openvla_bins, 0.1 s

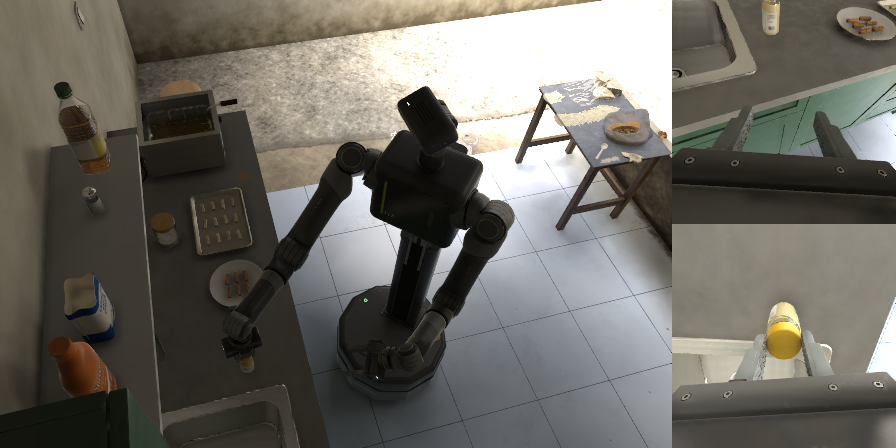R -283 409 1740, -3 59 81, 92 -30 26, 38. L 41 430 1746, -84 18 50, 18 -79 59, 68. Camera 1779, 3 -60 -80

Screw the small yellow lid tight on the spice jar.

128 131 132 128 128 128 1 128 128 128 128 128 128 158
